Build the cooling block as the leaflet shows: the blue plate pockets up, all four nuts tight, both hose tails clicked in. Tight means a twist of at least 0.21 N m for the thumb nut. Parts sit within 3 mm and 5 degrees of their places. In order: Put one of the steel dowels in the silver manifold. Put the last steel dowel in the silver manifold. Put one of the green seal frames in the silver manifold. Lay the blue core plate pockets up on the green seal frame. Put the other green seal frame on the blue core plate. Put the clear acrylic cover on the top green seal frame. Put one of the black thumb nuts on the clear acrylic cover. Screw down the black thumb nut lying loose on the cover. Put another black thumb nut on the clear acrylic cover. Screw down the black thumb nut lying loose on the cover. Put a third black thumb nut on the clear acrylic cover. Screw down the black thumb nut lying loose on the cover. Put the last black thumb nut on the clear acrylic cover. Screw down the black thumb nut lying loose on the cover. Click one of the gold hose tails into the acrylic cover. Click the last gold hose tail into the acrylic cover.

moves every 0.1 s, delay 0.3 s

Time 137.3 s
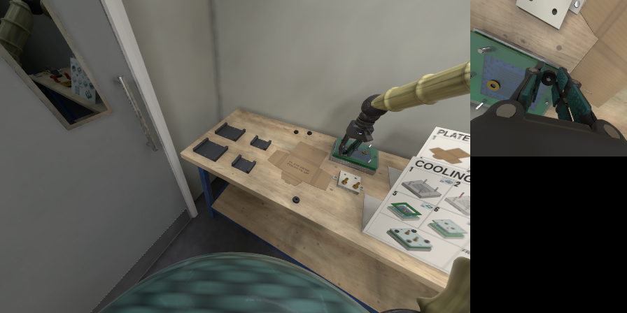C544 R633631394499600500413499550025e630498301

R500498500499560500500
R500498500499559500500
R500498500499559499500e457495521
R500498500499556499500
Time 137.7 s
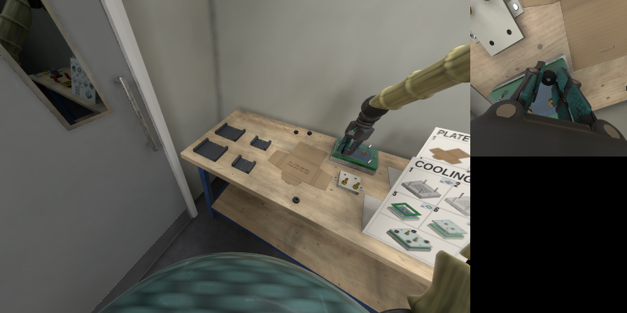C545 R633632394499600501484499599025e614491308

R500498499499546499500
R500498500500527499510
R500498500500498499500
R500498499499470499500
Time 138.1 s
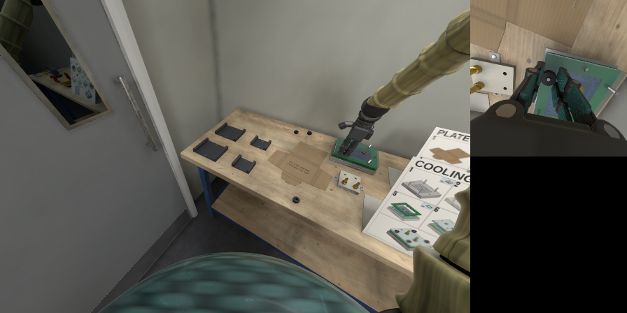C545 R633632394499600500566500575025e597489316

R500500499499452499500e533501484
R499501500500444500500
R499500500500441500500
R499499500500441500500
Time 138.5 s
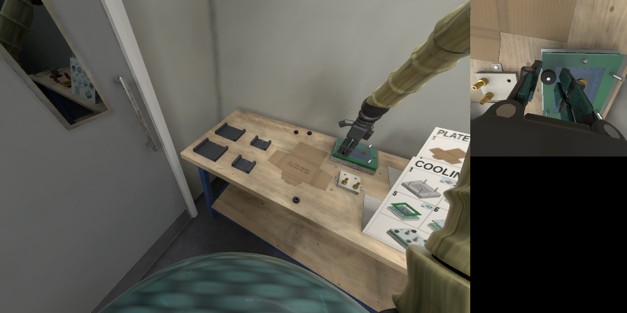C544 R634631394500600500568500573035e595489317

R499499500500440500500e542511480
R500500499500441500500e543514480
R501500499500441499500
R500500500500441499500e538519482
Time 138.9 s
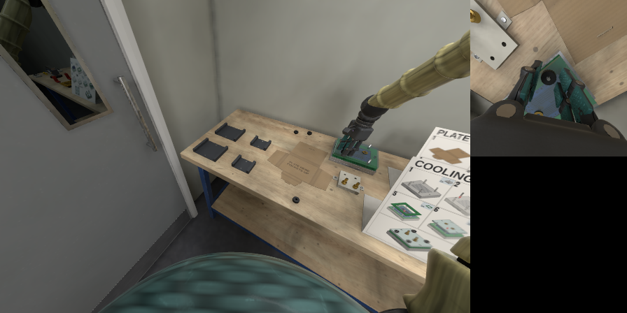C545 R633631394500600500488500599035e612491309

R498500501500440500500
R499500500500441500500
R500500499500441500500e533523484
R499500499500441500500
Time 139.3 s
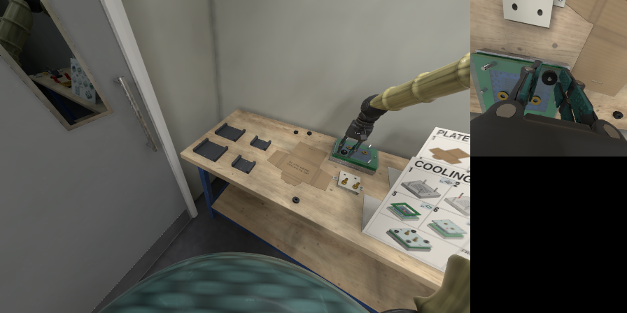C545 R634632394500600500415500553035e629497301

R499500500500442500500e528525487
R499500500500443499500
R500500500500445499500e521522490
R499499500500446500500
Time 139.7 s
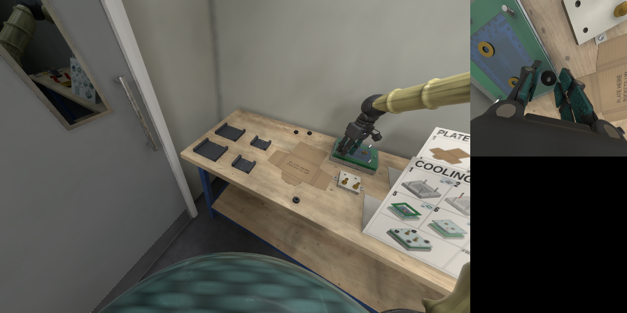C545 R634631394500600500405500468035e644507294

R499500500500446500500
R499500500500446500500e516520493
R499500500500446500500
R500500499500447500500
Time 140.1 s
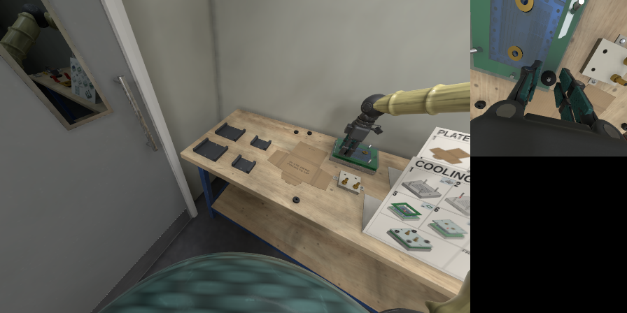C545 R634631394500600500461500408035e653517290

R500499499500446500500e511516494
R499499500500447500500
R499500500500451500500e509515496
R499500500501457500500
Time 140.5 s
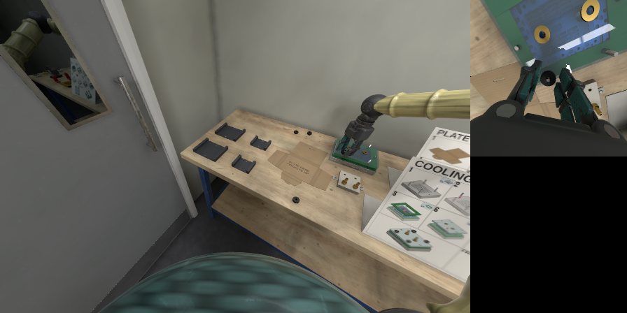C545 R634632394500600500539500408035e658524287

R499500500500467500500
R499499500500483500500
R499499500
hold
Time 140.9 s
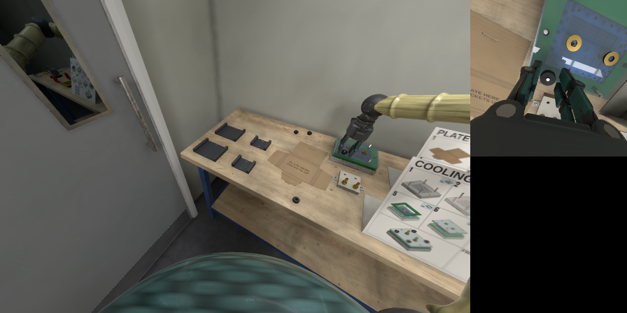C545 R634632394500600500591500458035e662531285

hold
R499499500500515500483
R499499500500531500500e496494503
R499499500500542500500
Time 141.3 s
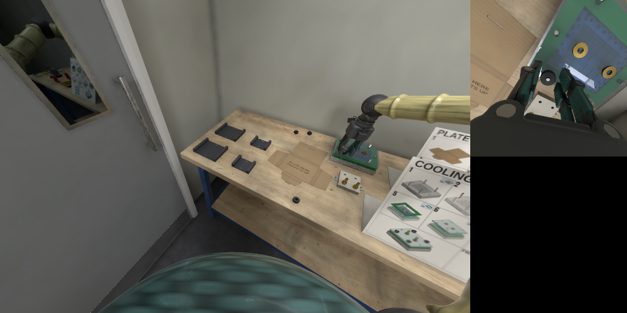C545 R634632394500600500596500472035e663531285

R500500500500549500500e493489503
R500500500500553500500
R500500500500554500500e490484504
R500499500500554500500
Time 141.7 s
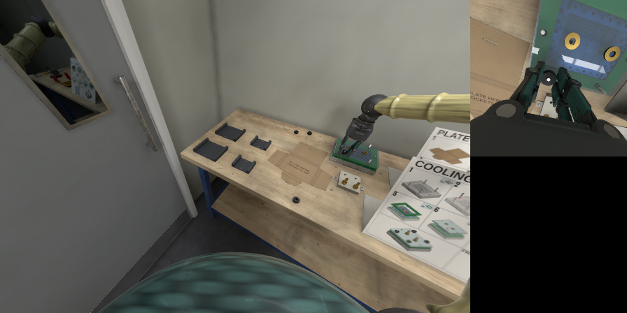C545 R634632394500600500578500438025e662529286

R500499500500554500500e488483506
R500499500499554500500
R500499500499554500500e484481508
R500499500500554500500
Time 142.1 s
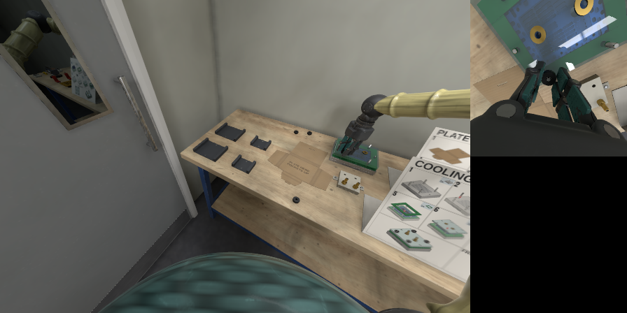C544 R634632394500600500510500400025e657522288

R500499500500555500500
R500499500499557500500e476477512
R500499500499558500500
R500499500499558500500e471477514
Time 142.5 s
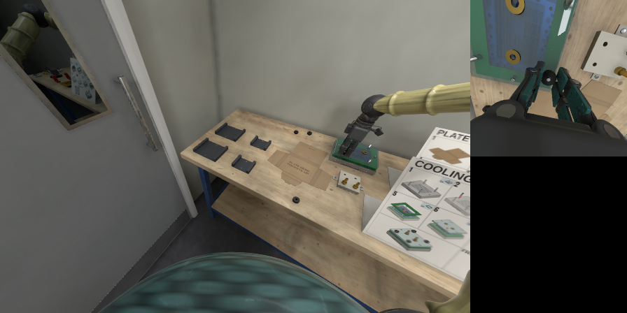C545 R634632394499600501435500424025e651514291

R500499500499559500500
R500499500499560500500e466478517
R500499500499560499500
R500499500499560499500e462480518
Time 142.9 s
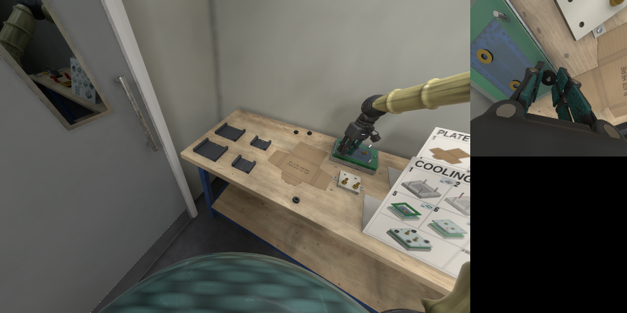C544 R634632394499600501400499500025e640504296

R500499500500559500500
R500499499500559500504
R500499499499559499500
R499499500499559499500e457490521
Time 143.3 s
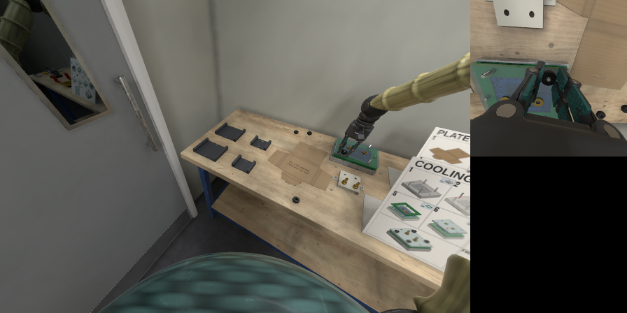C545 R634632394499600500438499579025e625495303

R499499500499560500500
R500498499499558500500
R500498499499549499500
R500498500499536499510
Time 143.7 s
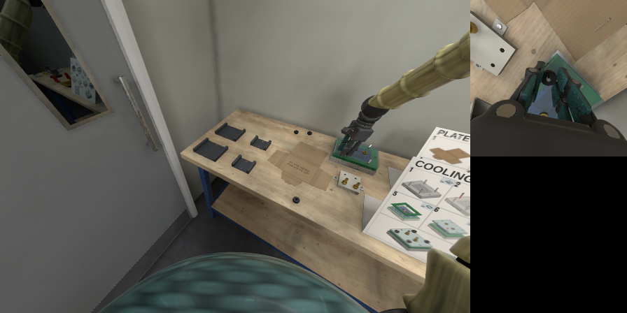C545 R634632394499600501522500598025e608490311

R500498500500507499500e495500503
R500500499500479499500
R500501499500459500500
R499500500499448500500
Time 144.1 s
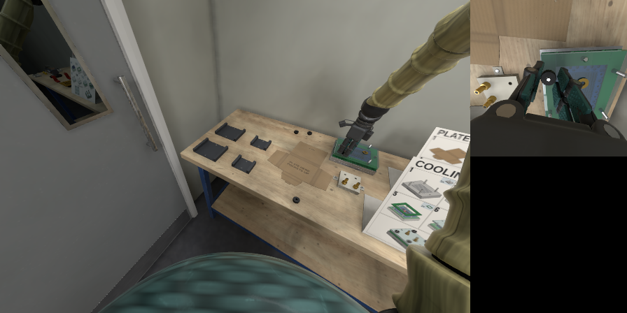C545 R634632394500600500581500558035e593489318

R499500500499444499500e540506481
R499500500500443500500
R500499500500444500500
R500500500500444500500
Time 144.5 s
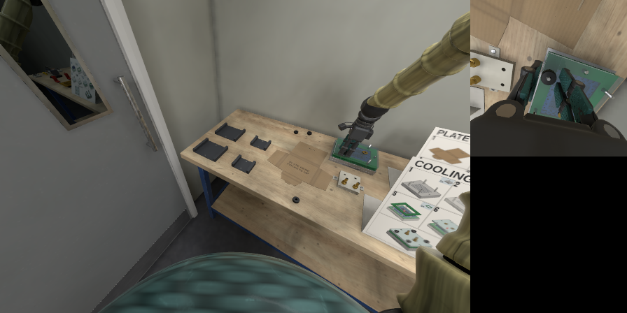C545 R633632394500600500541500591035e603489314

R499500500500444500500e539514481
R499499499500443500500
R500499499500443500500
R500500500500444500500e535521483
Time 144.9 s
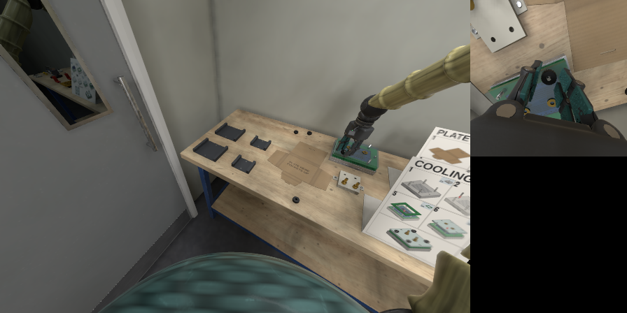C545 R633632394500600500459500591035e619493306

R499500501500444500500
R499500500500444500500e531523485
R499500499500443500500
R500500499500444500500
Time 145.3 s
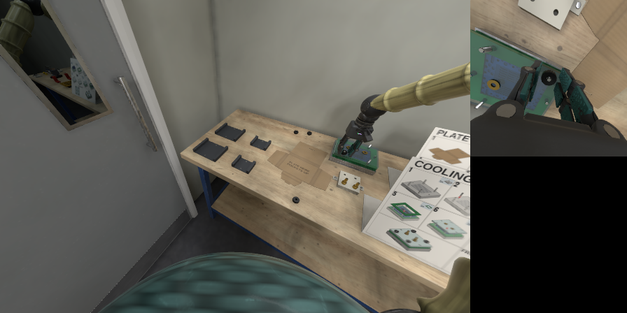C545 R634632394500600500404500529035e635501298

R499500500501444500500e523523489
R499500500501444500500
R500500500500445499500e519522491
R499500500500446499500
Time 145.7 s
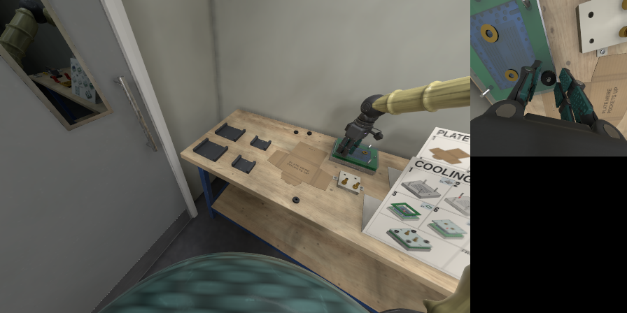C545 R634632394500600500415500447035e647511293

R499500500500446500500
R499500500500446500500e513519494
R500499500500446500500
R500500499500446500500
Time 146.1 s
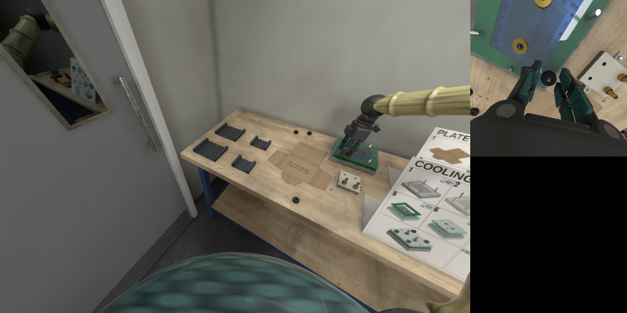C545 R634632394500600500481500402035e655520289

R499500500500447500500e510515495
R498500500500448500500
R499499500500452499500
R499500500501460500500e507511495
